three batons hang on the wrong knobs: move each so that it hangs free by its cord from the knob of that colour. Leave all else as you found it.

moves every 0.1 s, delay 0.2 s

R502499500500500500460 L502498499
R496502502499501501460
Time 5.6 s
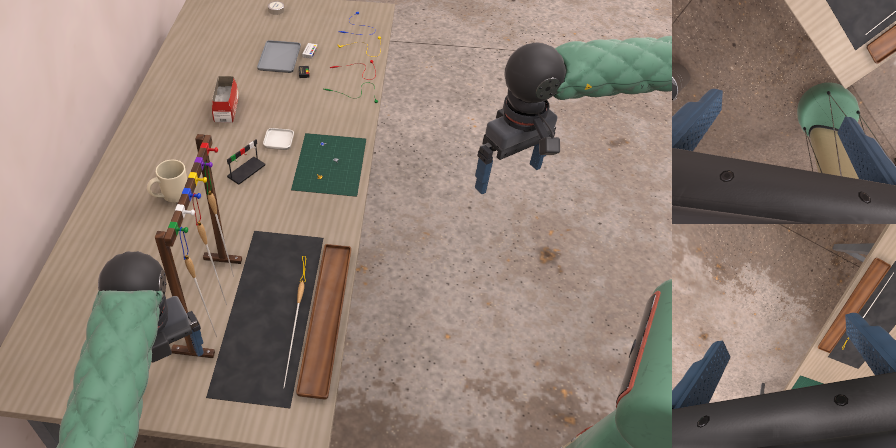C549 R572710458500600500412500452110e694677483 L427743386500600500588500548110e436697260

R486506504497502503460
R474512509495505505500
R463517514493507507500e476512514 L501499500
R457520515491508508460e474515515
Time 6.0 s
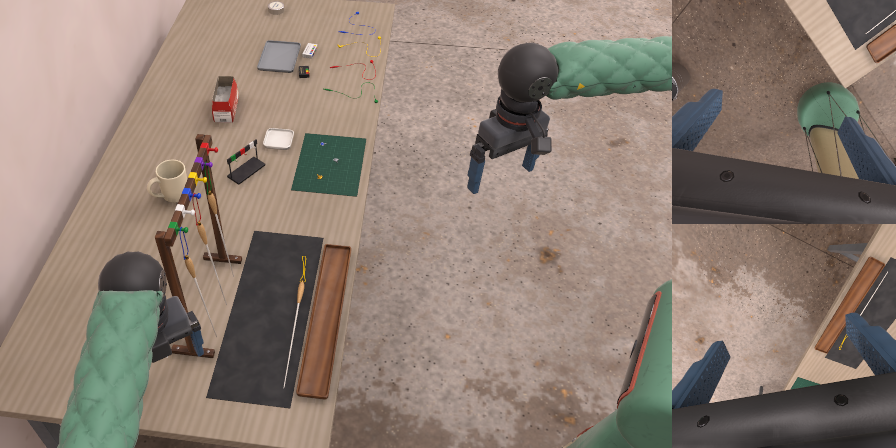C549 R565713461496600496411495455106e690679486 L427743386500600500587500548110e436697260

R456520515490508509460e473518516
R456520515489509509462e473520516
R456519515489510509500e472522516
R456519514488510509500e472524516
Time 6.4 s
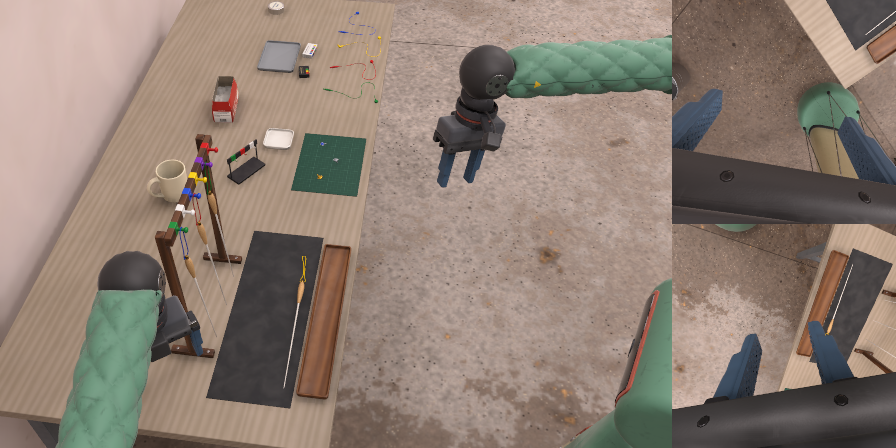C549 R546722468483597483408479469028e680686492 L427743386500600500588500548110e436697260

R456519514488510509500e472525515
R455519515487511509500e471528515
R455519515486511509500e471529514
R454519514485512509500e470530513
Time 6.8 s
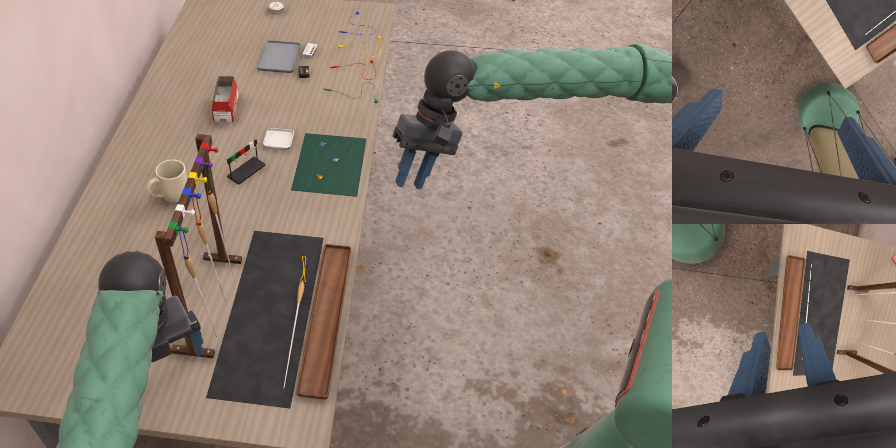C549 R526731475469590470408464488028e670695498 L427743386500600500588500548110e436697260

R455518513484512508500e470532512
R455518514483512508500e469537512
R454518514482512509500e468541512
R454518514481512508500e467542510
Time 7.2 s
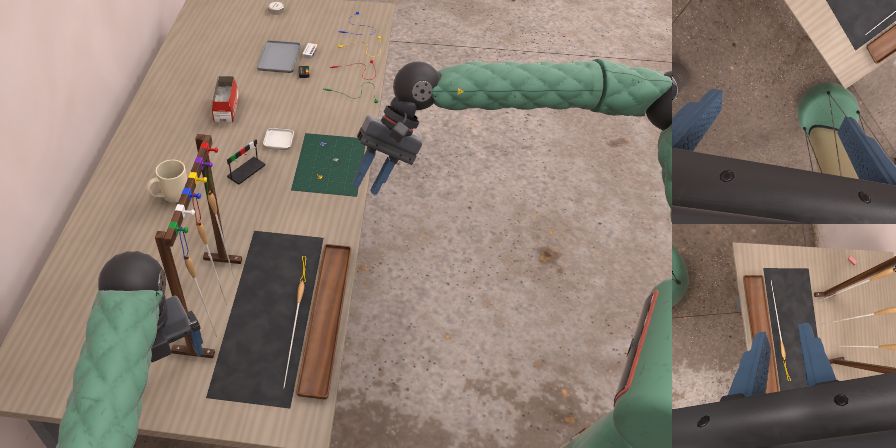C549 R503741482450574455414453517028e659708503 L427743386500600500588500548110e436697260

R453518513480512508500e465543508
R453517513479513508500e465546506
R453516512479513507500
R454516512478512506500
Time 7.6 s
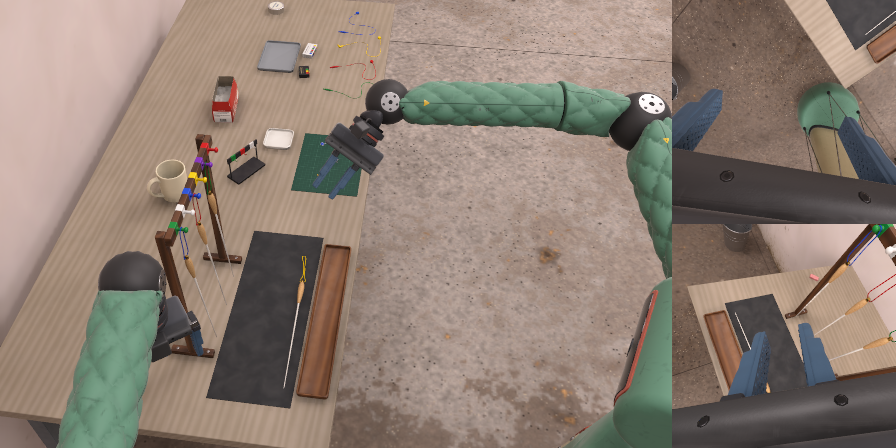C549 R485748488436556447423452542028e647724506 L427743386500600500588500548110e436697260

R454515511477512506500
R453515510475512506500
R452515509474512505500
R455514508475510504500
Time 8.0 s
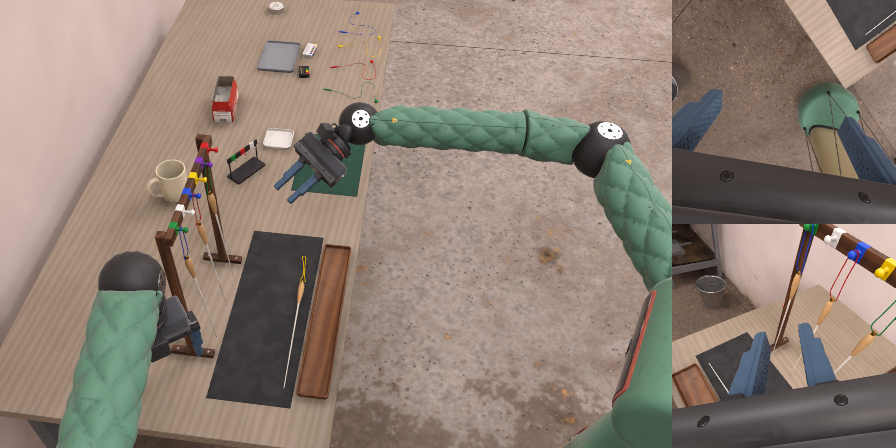C549 R462757494422529444437468571028e632745507 L427743386500600500588500548110e436697260

R456512505476509504500e456547484
R461508502479508503500
R469504498483507503500
R479503497487505502500
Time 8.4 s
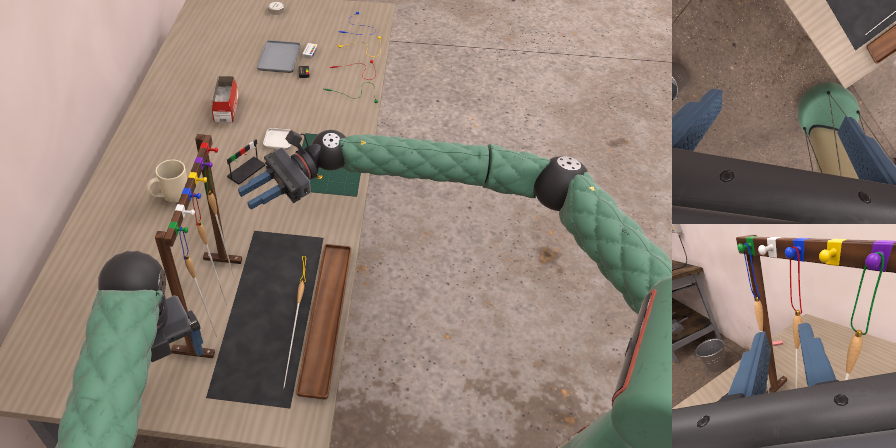C549 R445762497415509448447489584028e617762502 L427743386500600500588500548110e436697260

R486500497492503502500
R493497498496501501500
hold
hold
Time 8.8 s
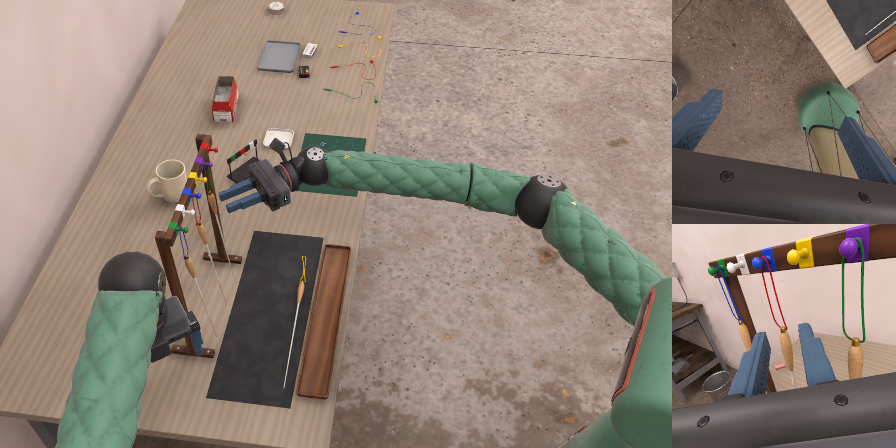C549 R437763496413501451451500587028e611769499 L427743386500600500588500548110e436697260

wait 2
R502498499
R503497498
hold
R503497499
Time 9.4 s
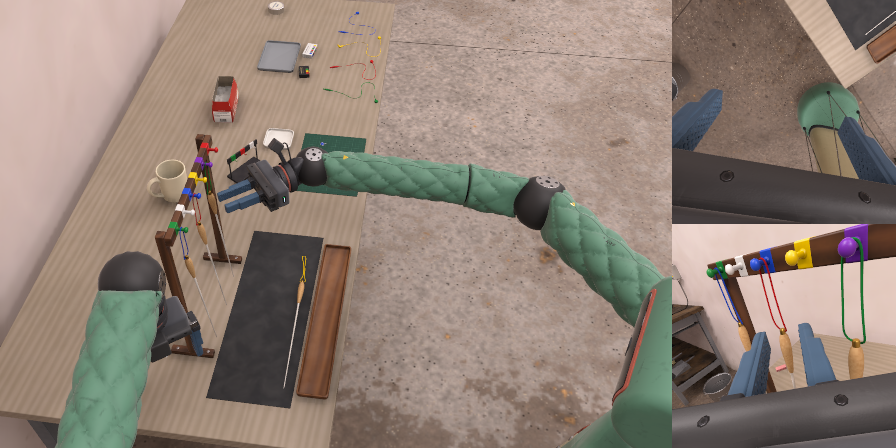C549 R438763495413501451451500587028e611769499 L427743386500600500588500548110e436697260

hold
hold
R494497493
R486495486
R480495481
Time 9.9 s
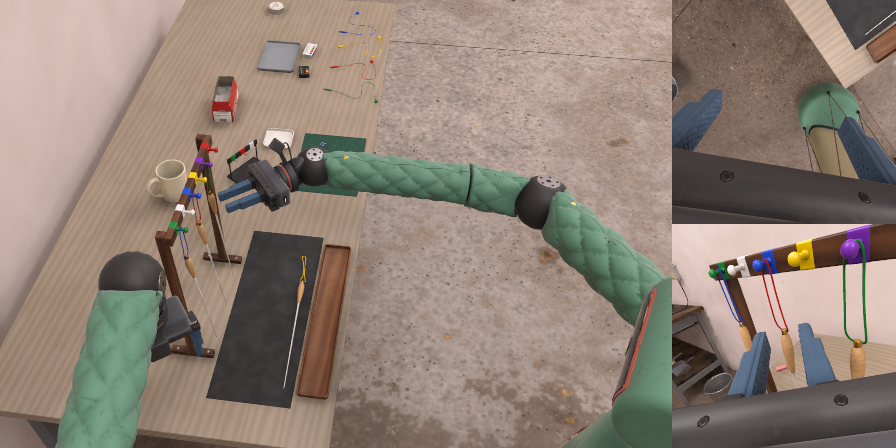C549 R437762495413501451451500587028e610769499 L427743386500600500587500548110e436697260

R479495482
R481496484
R485497489
R489498492e479501489
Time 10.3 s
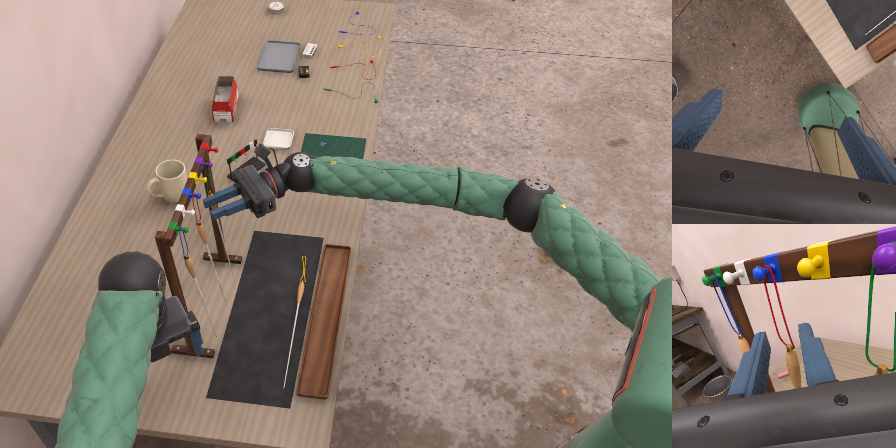C549 R427761487413501451451500587028e601768495 L427743386500600500588500548110e436697260

R493498494e482500491
R497497496e486500493
R500497498e489501494
hold
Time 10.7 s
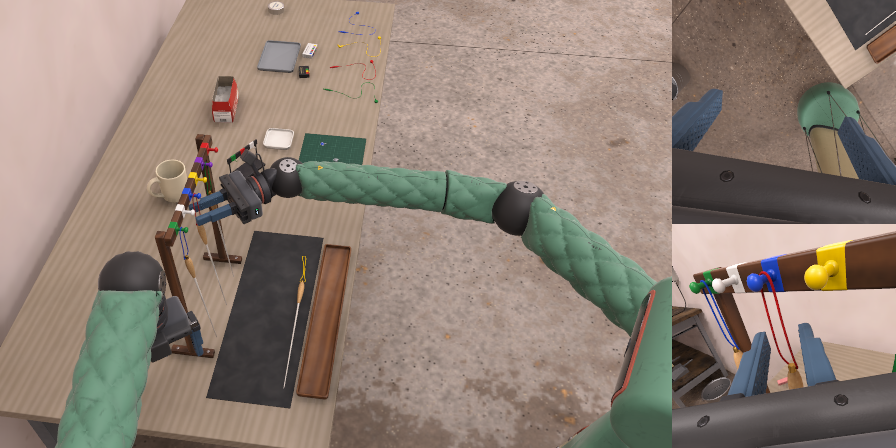C549 R423761485413501451451500587028e597767494 L427743386500600500588500548110e436697260

hold
R502498500500501500472
hold
hold
hold
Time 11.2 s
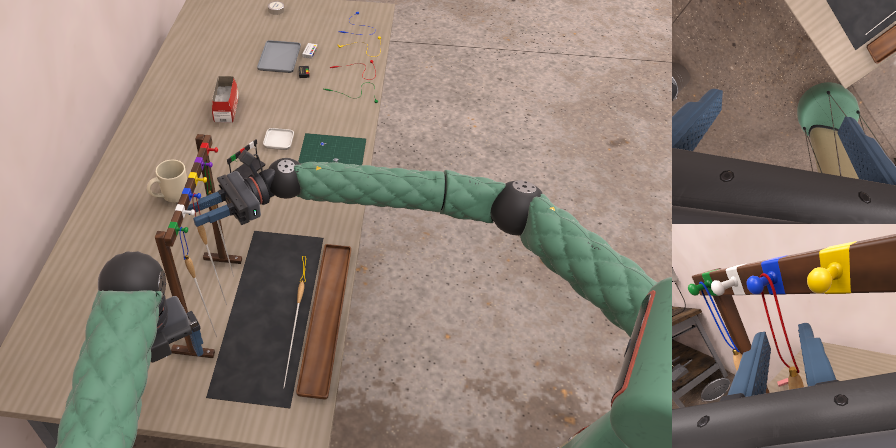C549 R423761485413501451451500587028e597767494 L427743386500600500587500548110e436697260

hold
hold
hold
R503495499
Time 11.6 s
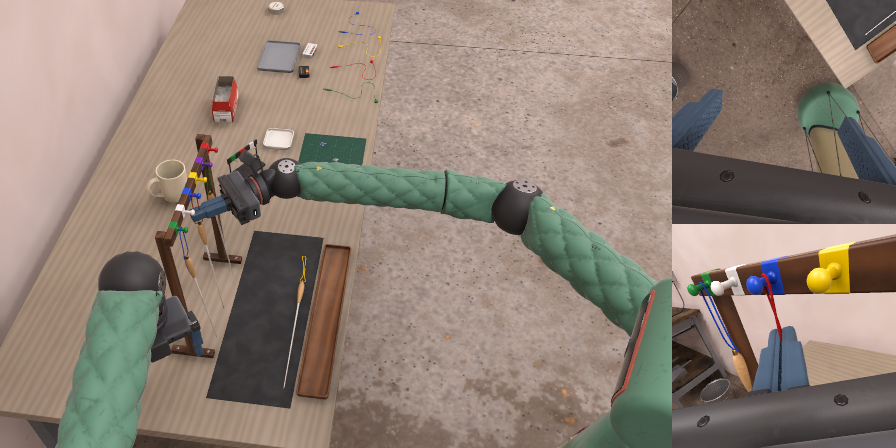C549 R423761485413501451451500587000e597767494 L427743386500600500588500548110e436697260

R505491500
R507490501
R508491500
R508494496
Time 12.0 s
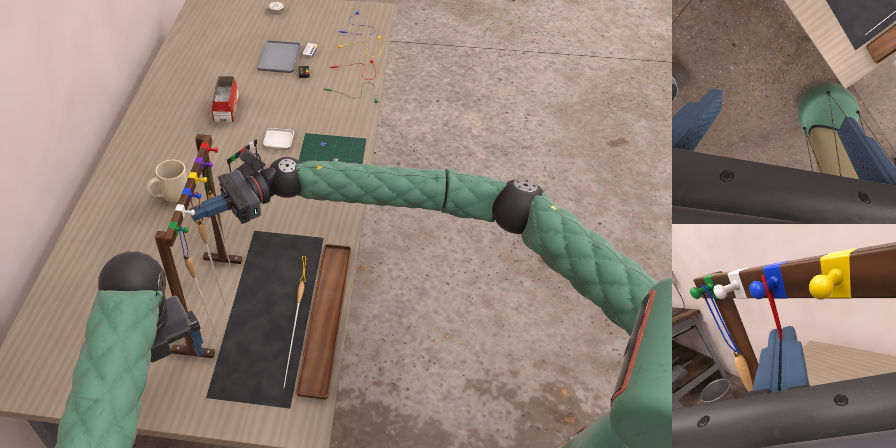C549 R424759485413501451451500587000e599766494 L427743386500600500588500548110e436697260

R509497493
R510499493
R511498495
R512498499
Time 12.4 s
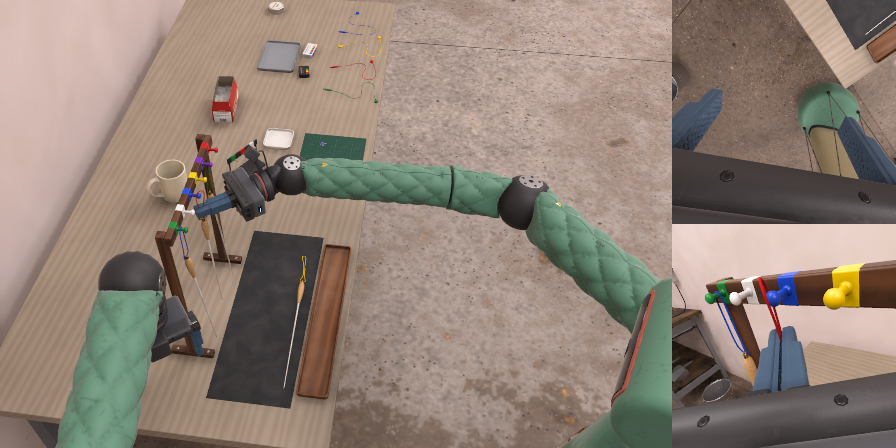C549 R427758483413501451451500587000e602765496 L427743386500600500588500548110e436697260

R513498504500499501500
R513499517
R511500528
R510498538
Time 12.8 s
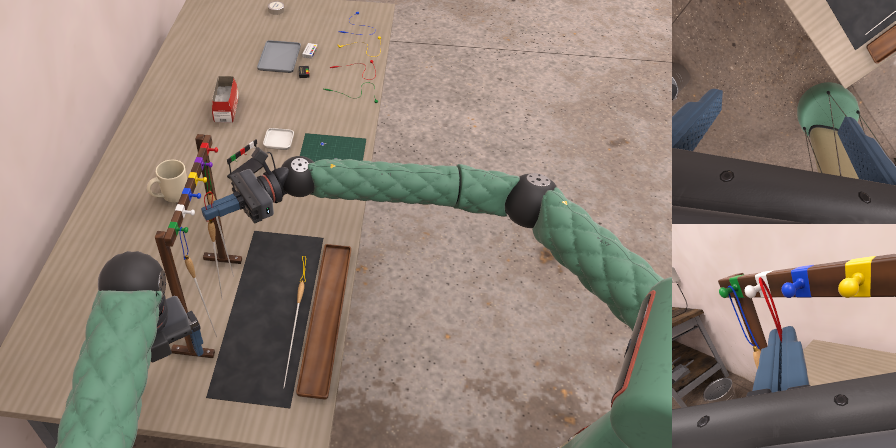C549 R432758486413500451451500587000e606767498 L427743386500600500588500548110e436697260

R509496543e491498496
R508496545e488495495
R506496541
R504498537
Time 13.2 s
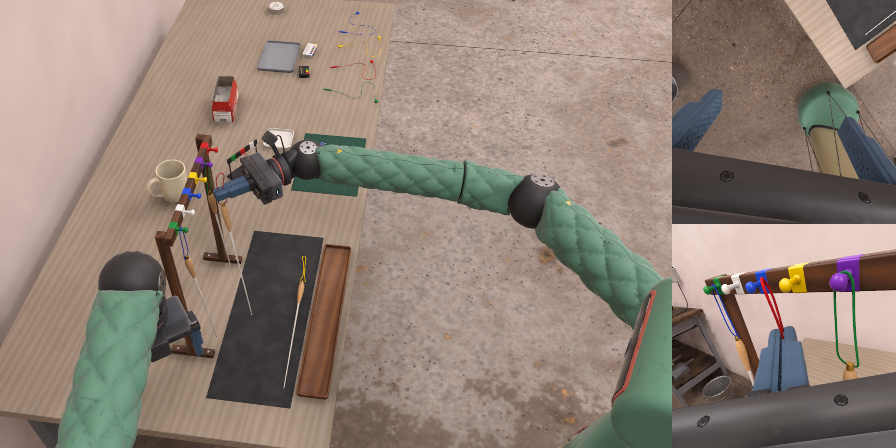C549 R435758504413500451451500587000e606765498 L427743386500600500588500548110e436697260

R503499531
R502499518
hold
hold
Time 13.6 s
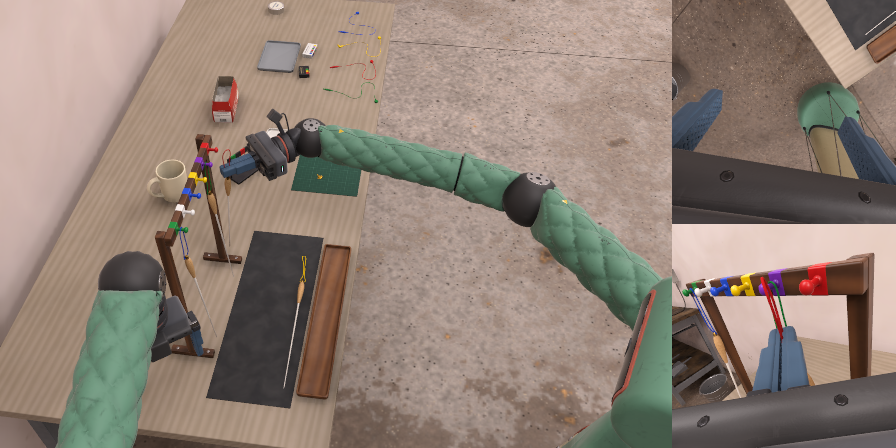C549 R436758516413500451451500587000e603764496 L427743386500600500588500548110e436697260

hold
hold
R502498499
hold
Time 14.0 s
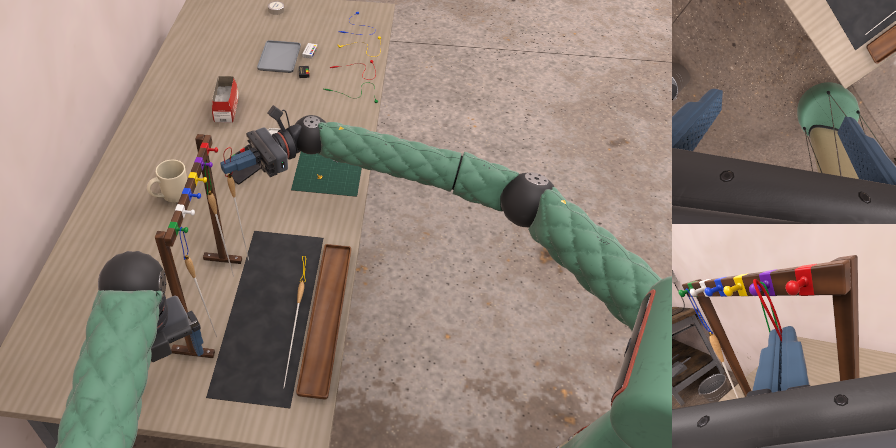C549 R436758517413500451451500587000e603764497 L427743386500600500588500548110e436697260

hold
hold
hold
hold
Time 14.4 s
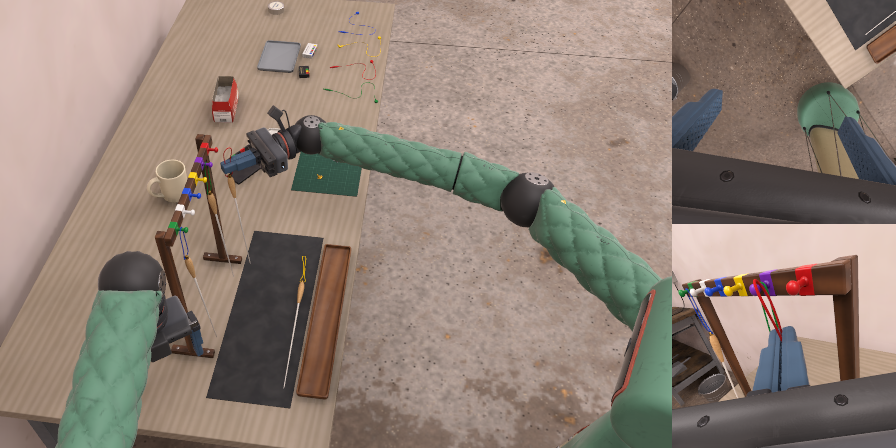C549 R436758517413500451451500587000e603764497 L427743386500600500588500548110e436697260

hold
R499498500
R495497500
R493497499
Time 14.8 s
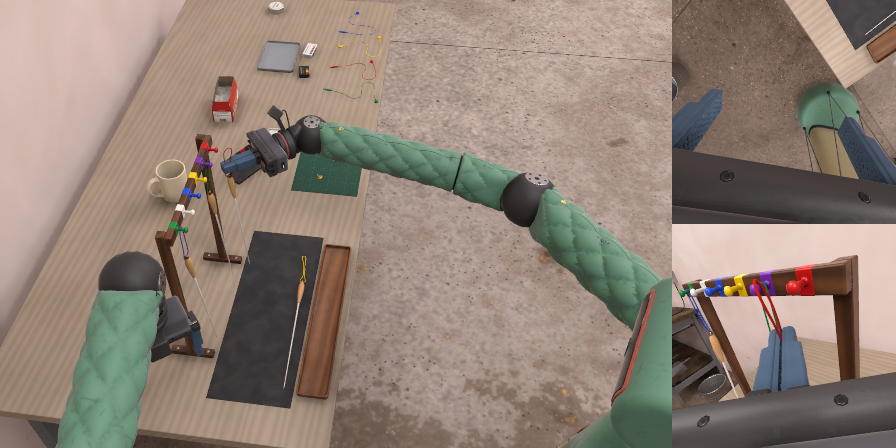C549 R436758517413500451451500587000e602764496 L427743386500600500588500548110e436697260

R492497499
R493498501
R494498502
R496498504
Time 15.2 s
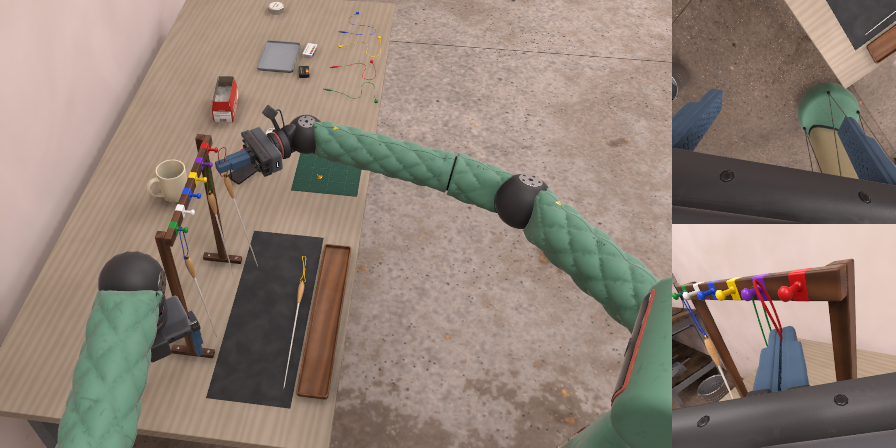C549 R432758517413500451451500587000e597763494 L427743386500600500588500548110e436697260

R498497506500501500500
R499497506
R499498505
R498498503
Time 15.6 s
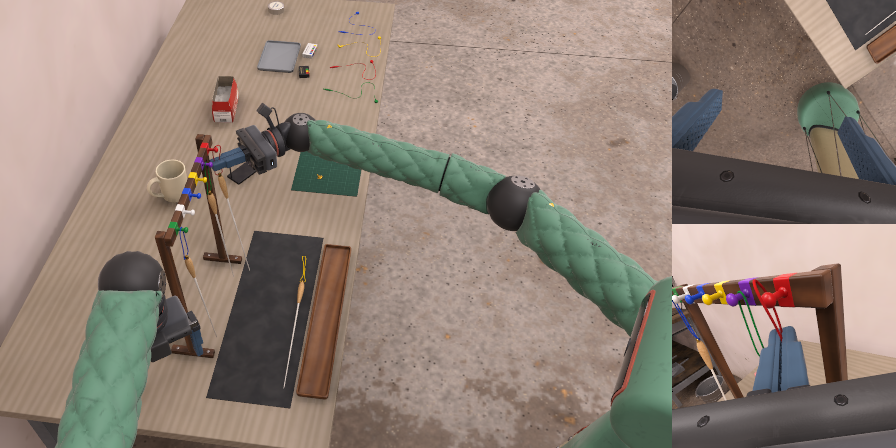C549 R430758520413500451451500587000e594763492 L427743386500600500588500548110e436697260

R497498501
R497497499
R498498498
R501503497
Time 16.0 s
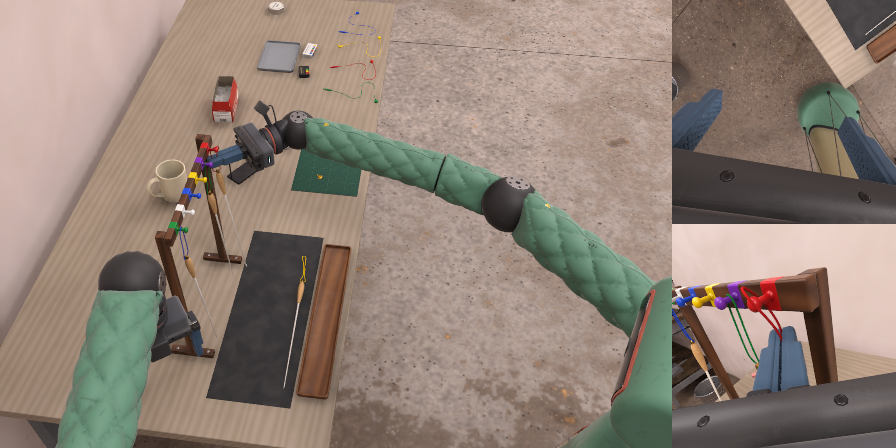C549 R428758521413500451451500587000e590762491 L427743386500600500588500548110e436697260

R503508495
R504508496
R504506496
hold
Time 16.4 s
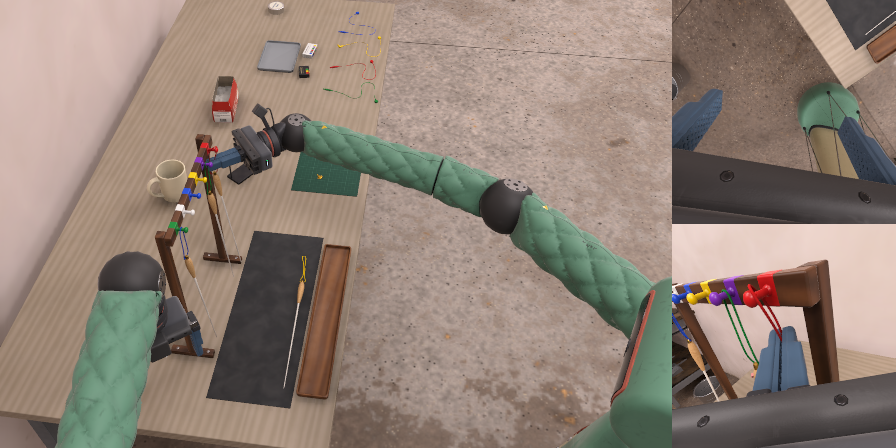C549 R428761520413500451451500587000e591764491 L427743386500600500588500548110e436697260

R502500498
hold
hold
hold
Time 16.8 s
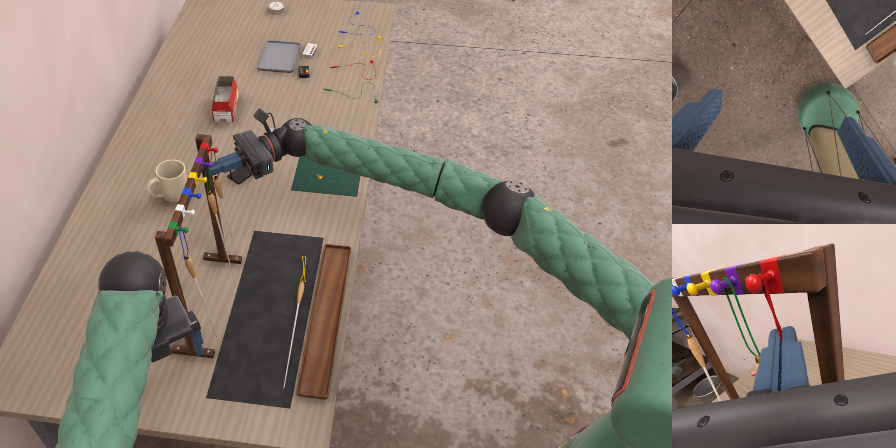C549 R428761519413500451451500587000e591765491 L427743386500600500588500548110e436697260

hold
R502498499500500500525
R502497499
R503497500
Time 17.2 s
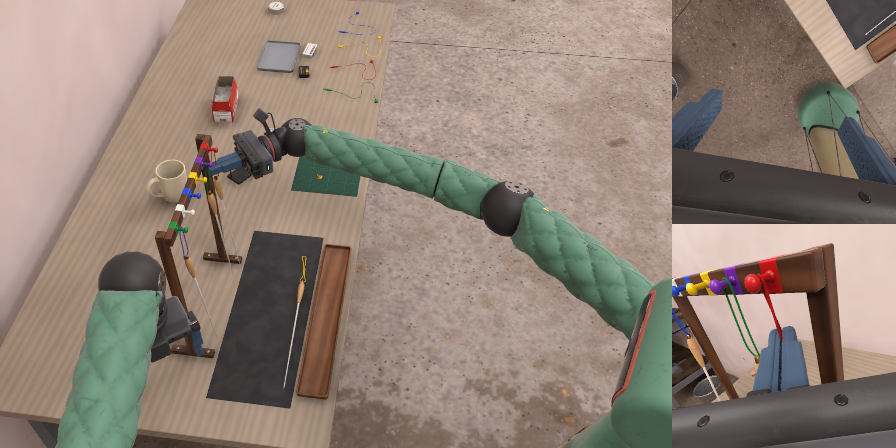C549 R428761519413500451451500587000e591765491 L427743386500600500588500548110e436697260

R506497501
R510497503
R515498506
R519498510
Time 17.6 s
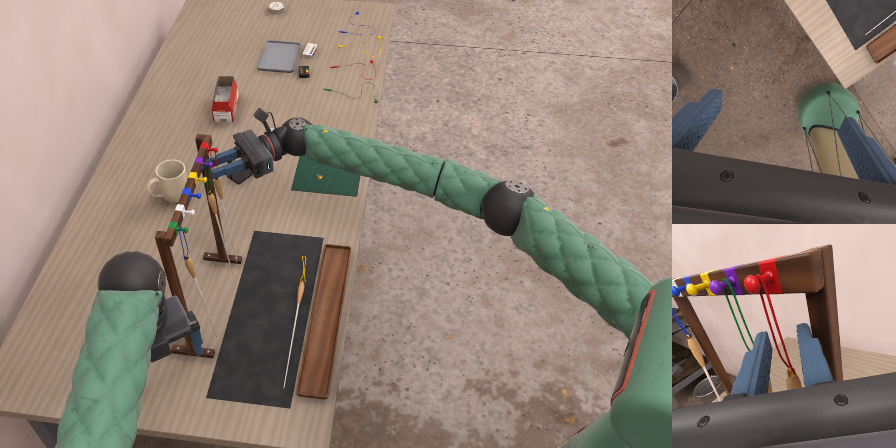C549 R429761520413500451451500587025e593765492 L427743386500600500588500548110e436697260

R522498511
R520498510e502498502
R515498507
R508497503
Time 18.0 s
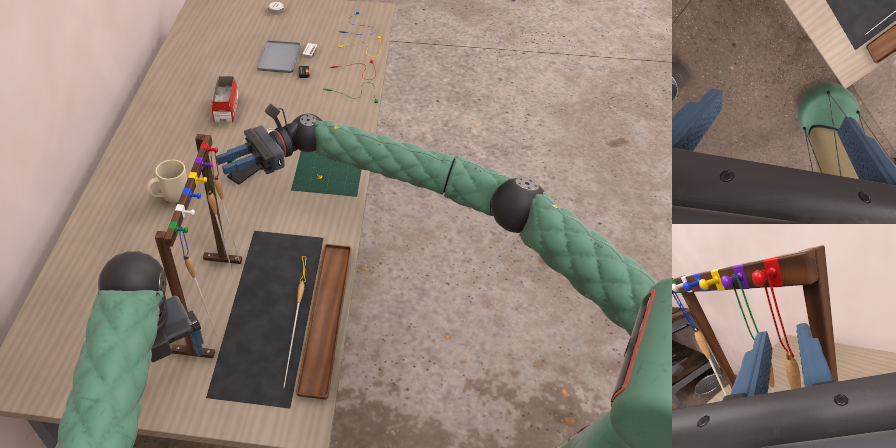C549 R436761524413500452452500587025e600765495 L427743386500600500588500548110e436697260

hold
hold
R502498499
hold
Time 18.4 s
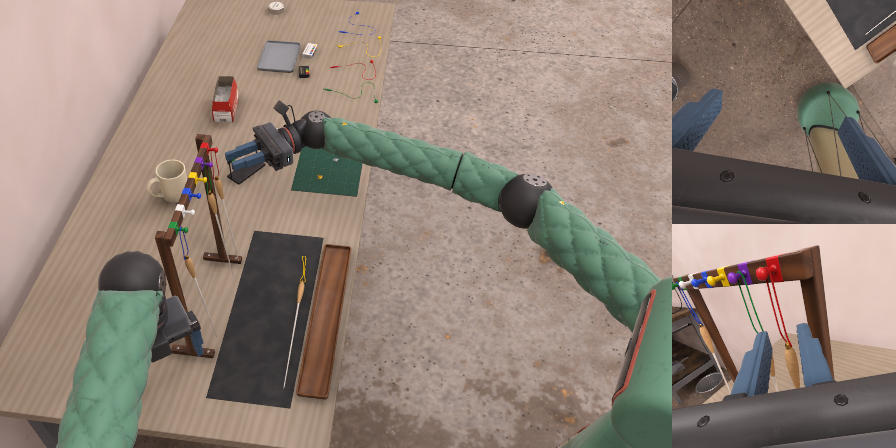C549 R439761525413500451451500587025e602765496 L427743386500600500587500548110e436697259

hold
hold
R502498499
R502498498500500500503
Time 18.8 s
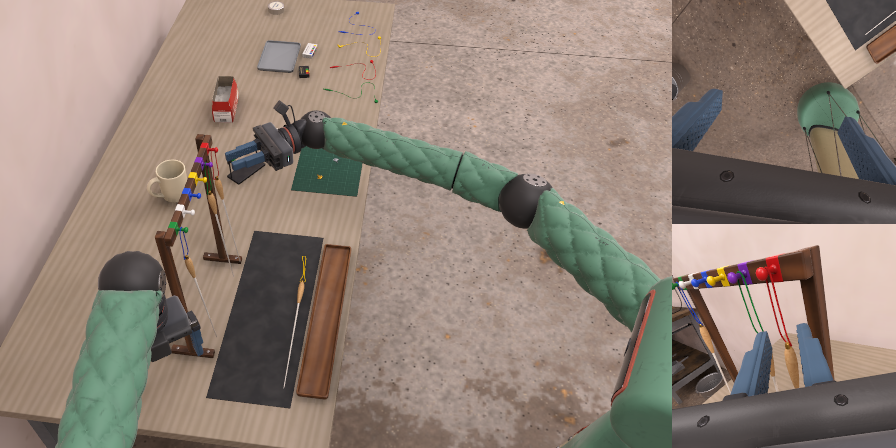C549 R439761526413500451451500587025e602765496 L427743386500600500588500548110e436697260

R502498491
R502498483
R502498473
R501498467
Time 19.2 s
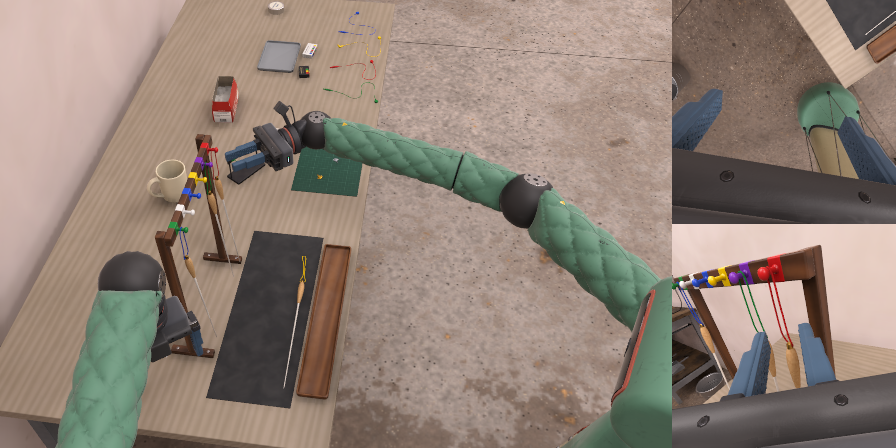C549 R439761522413500451451500587028e604765497 L427743386500600500588500548110e436697260

R500498460
R499497456
R499497453
R498498451
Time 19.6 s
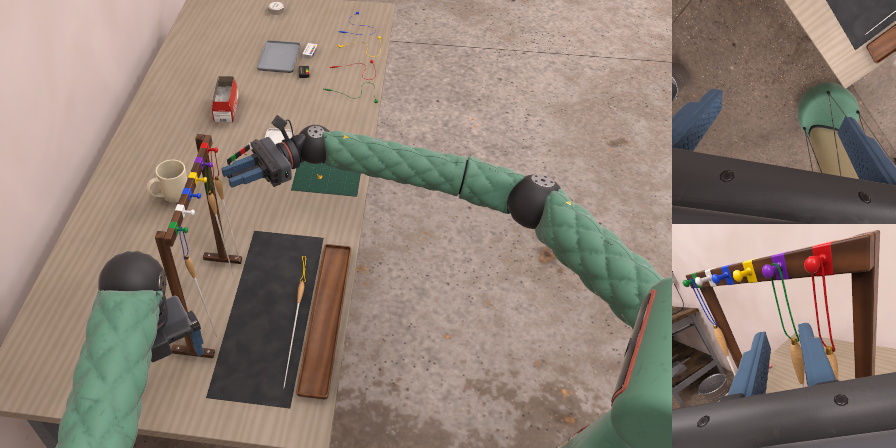C549 R438761508413500452452500587028e609768498 L427743386500600500588500548110e436697260

R496499450e493501497
R495499452e489500496
R494497455
R492498458
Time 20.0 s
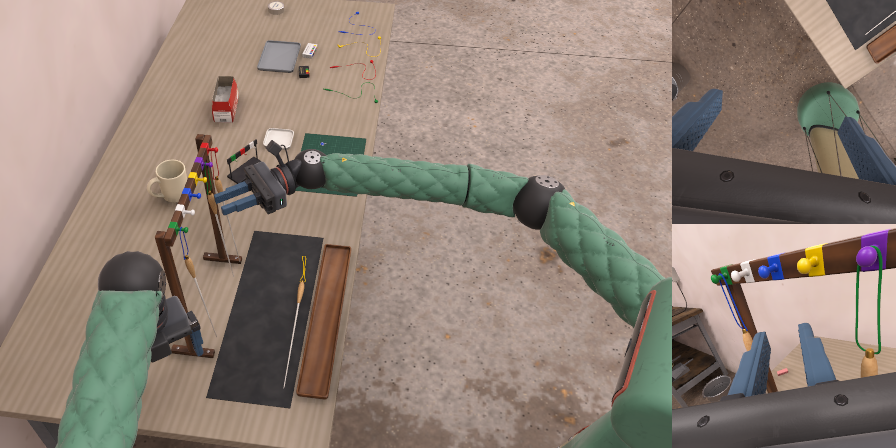C549 R435761485412500452452500588028e610768499 L427743386500600500588500548110e436697260

R490497463
R488498468
R487498478
R484498484
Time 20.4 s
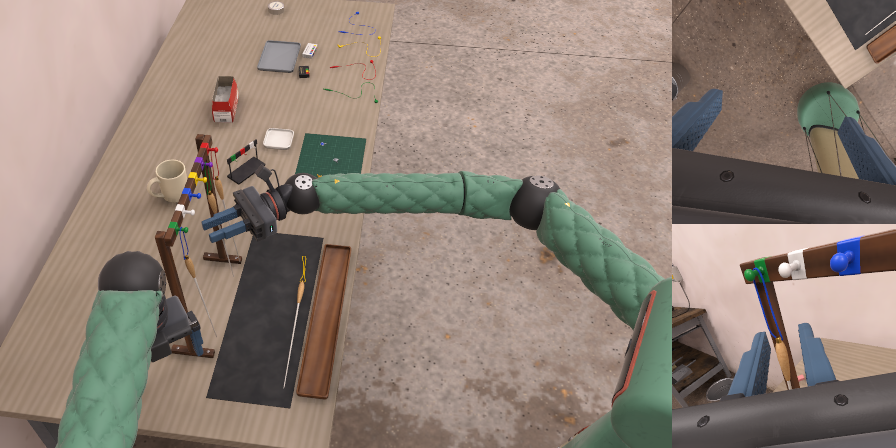C549 R430761469413500451451500587028e605768497 L427743386500600500588500548110e436697260

R484498489
R485498489
R489498493500500500500
R493498494
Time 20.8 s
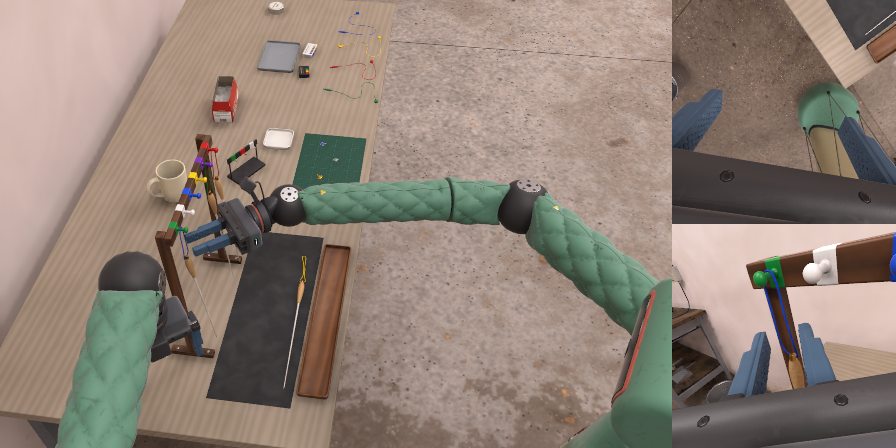C549 R423761464413500451451500587028e597768494 L427743386500600500588500548110e436697260

R497498497
hold
R502498499
hold
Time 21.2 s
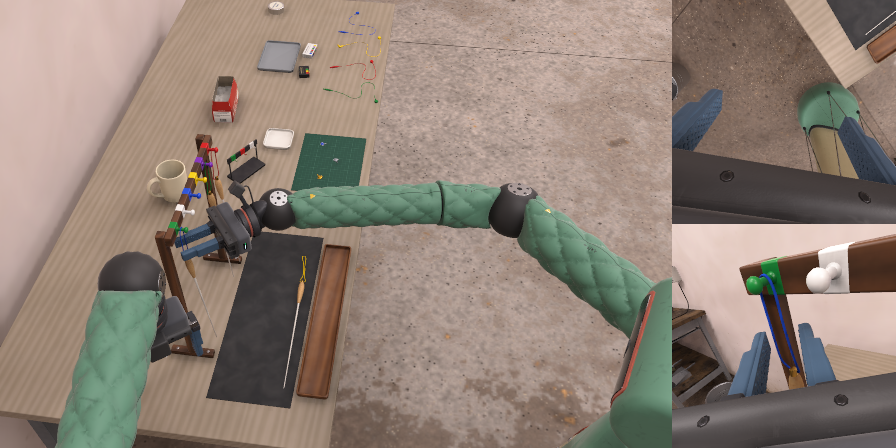C549 R419761462413500451451500587028e595768492 L427743386500600500587500548110e436697260

R501498499500500500472
hold
R502498499
hold
hold
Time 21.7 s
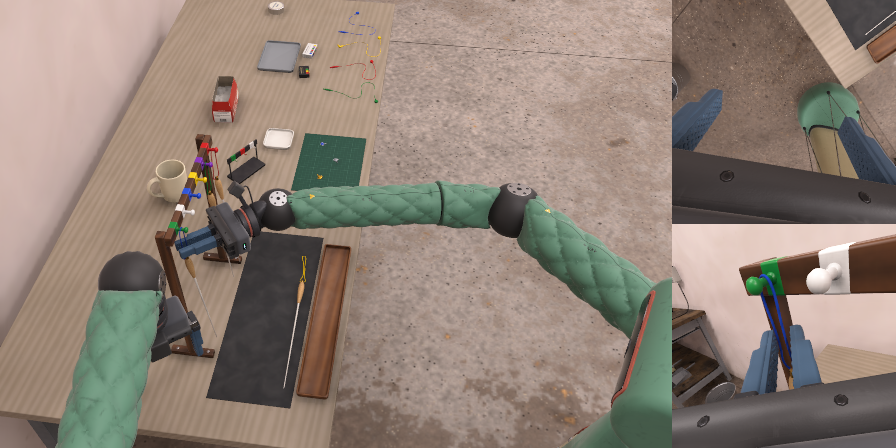C549 R419761462413500451451500587000e595767492 L427743386500600500587500548110e436697260

R504495500
R505491500
R507490500
R508491500
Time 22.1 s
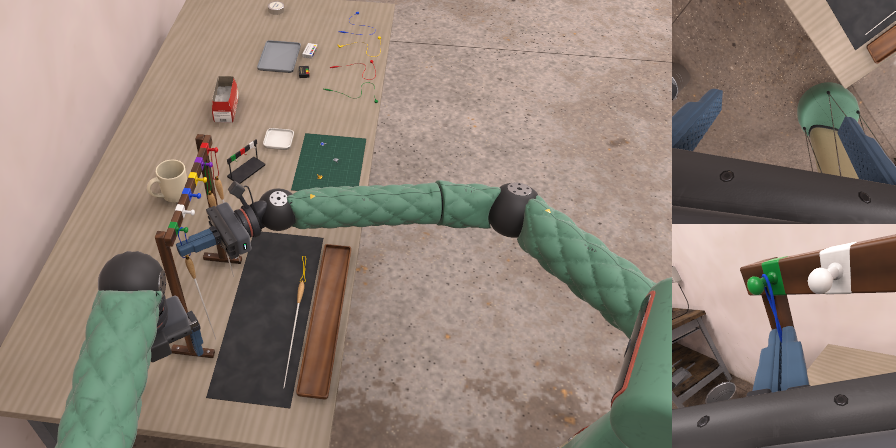C549 R420760462413500451451500587000e595766493 L427743386500600500588500548110e436697260

R508494498
R508497494
R509498493
R511498495
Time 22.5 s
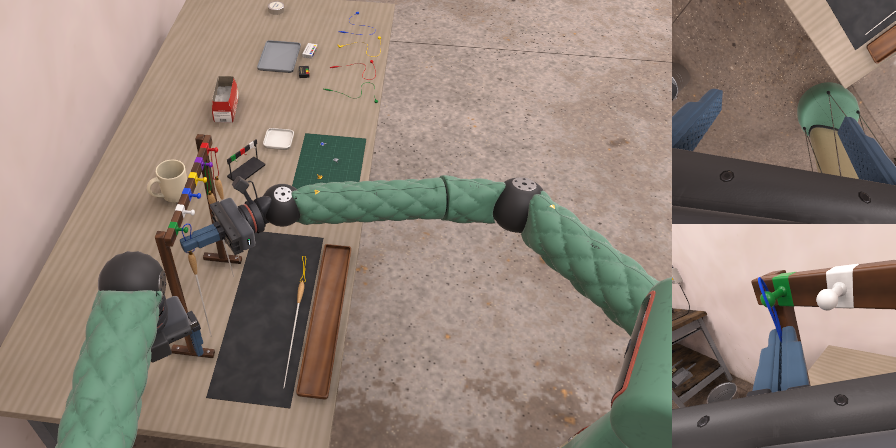C549 R422758461413500451451500587000e598765494 L427743386500600500588500548110e436697260

R513498498
R513498503
R512498514e503503501
R509499526e502503500
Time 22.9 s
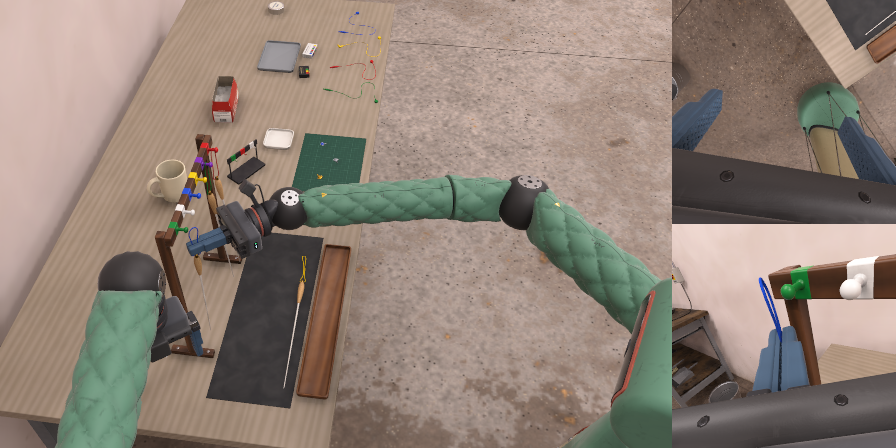C549 R427758460413500451451500587000e602765496 L427743386500600500588500548110e436697260

R508499533
R507498534
R506498535
R504497532
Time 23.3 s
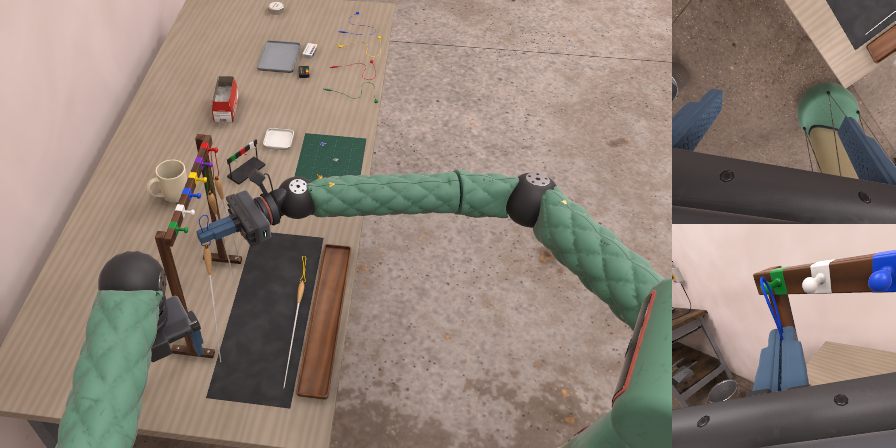C549 R430758472413500451451500587000e606765498 L427743386500600500587500548110e436697260

R503497520
R502497507
hold
hold
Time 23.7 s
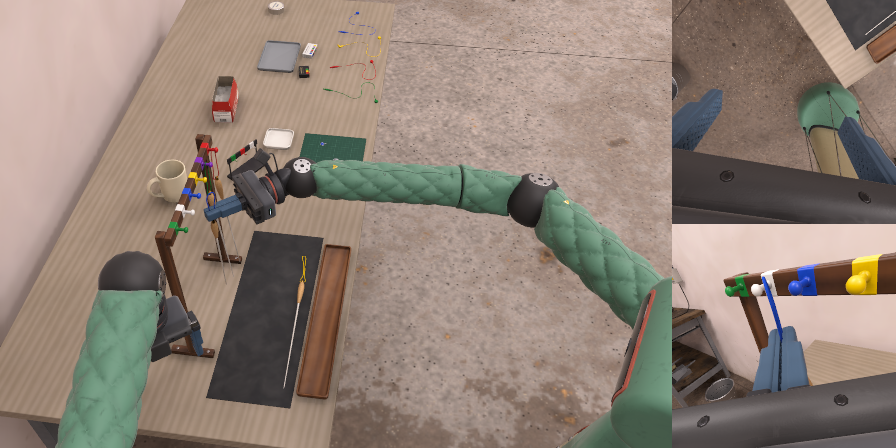C549 R431758483413500451451500587000e606766498 L427743386500600500588500548110e436697260

hold
hold
hold
hold
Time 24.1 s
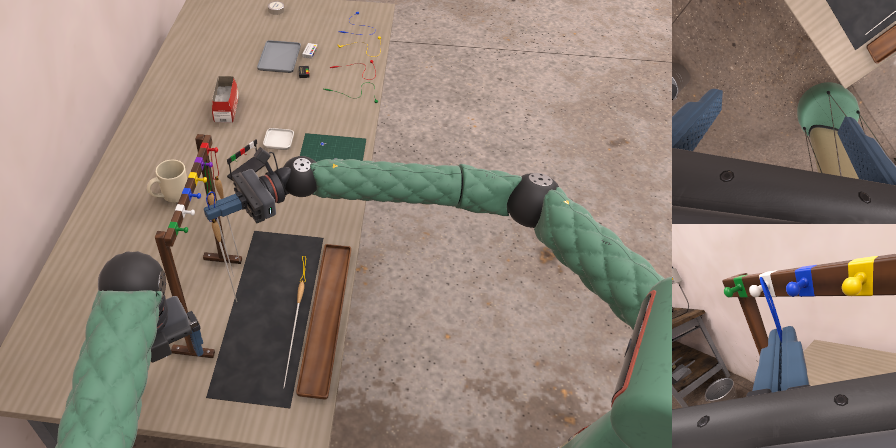C549 R431758483413500451451500587000e606766498 L427743386500600500588500548110e436697260

hold
hold
hold
hold
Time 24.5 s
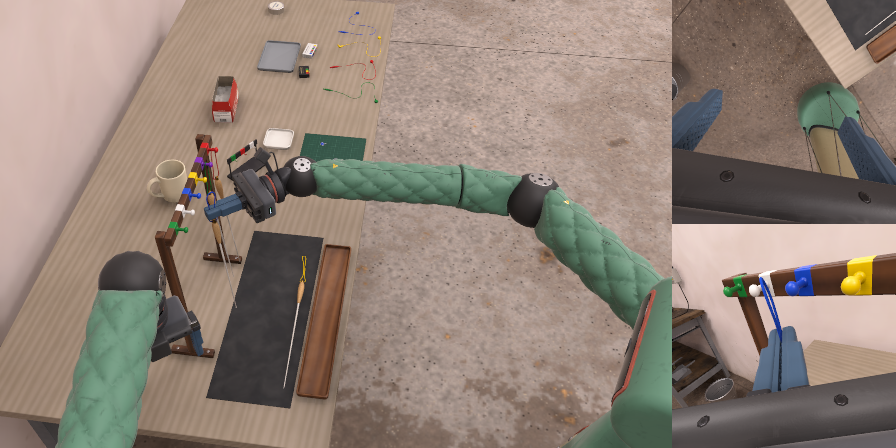C549 R431758483413500451451500587000e606766498 L427743386500600500588500548110e436697260

R499498499
R495498498
R493498498
R493498499
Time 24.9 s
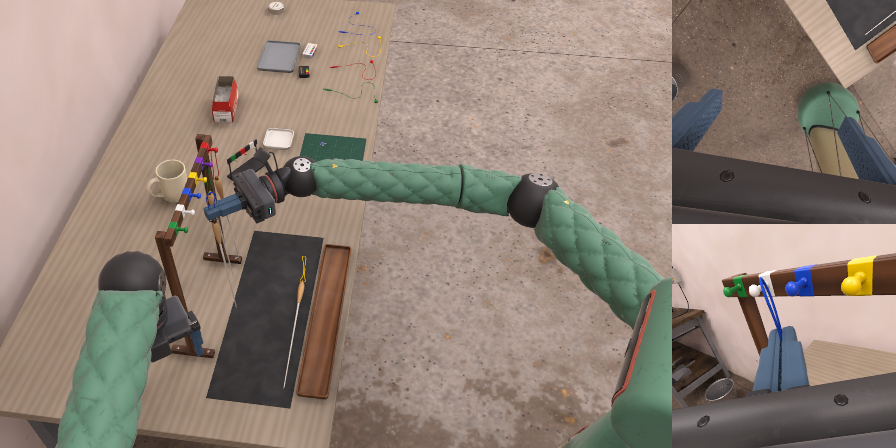C549 R430758483413500451451500587000e604766497 L427743386500600500587500548110e436697260

R493498501
R494498502
R496498504
R498498506
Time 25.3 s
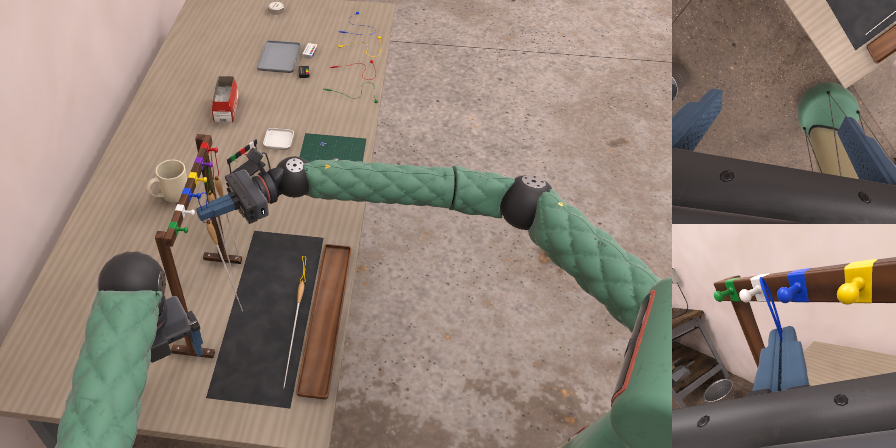C549 R426758483413500451451500587000e601766495 L427743386500600500588500548110e436697260

R499498506
R499498506
R498498503
R497498500
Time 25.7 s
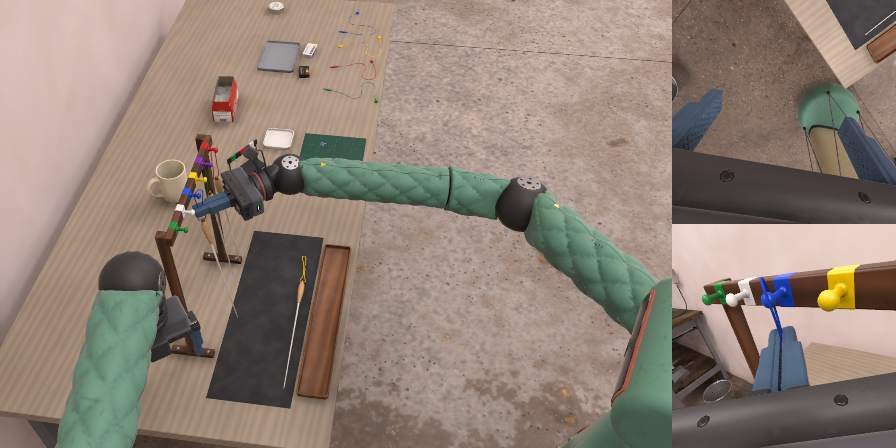C549 R425758486413500451451500587000e599766495 L427743386500600500588500548110e436697260

R496498499
R497498499
R500502498
R503506497
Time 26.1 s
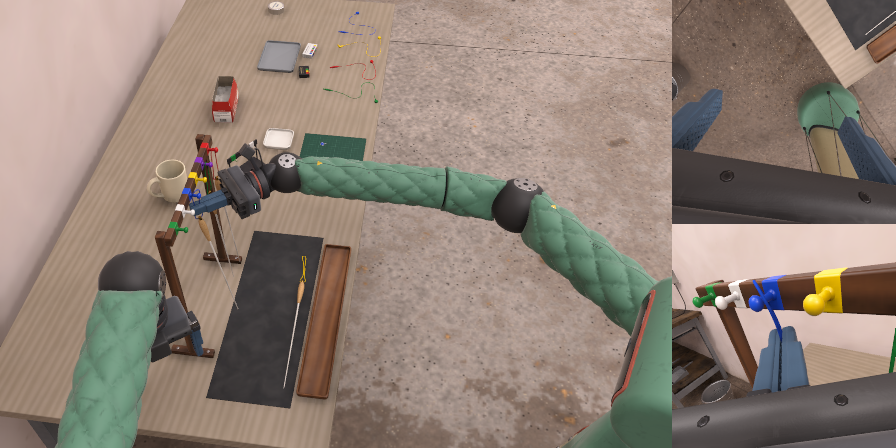C549 R422758486413500451451500587000e596766493 L427743386500600500588500548110e436697260

R504508497
R503506498
hold
hold
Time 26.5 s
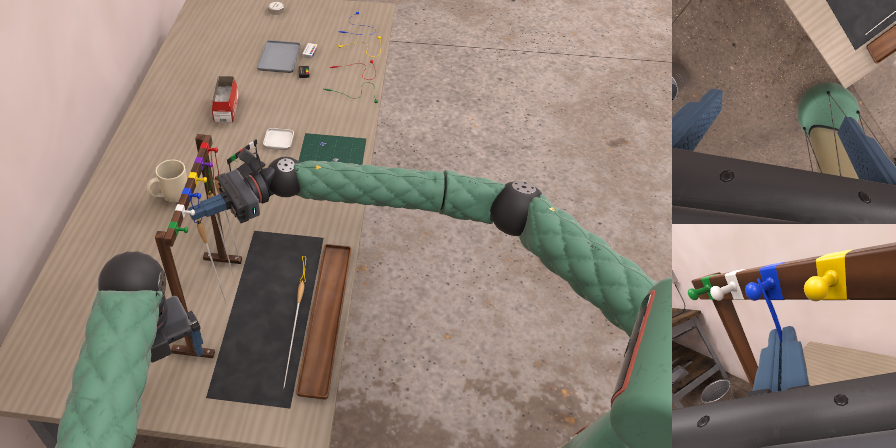C549 R423761485413500451451500587000e597768493 L427743386500600500588500548110e436697260

hold
hold
hold
hold
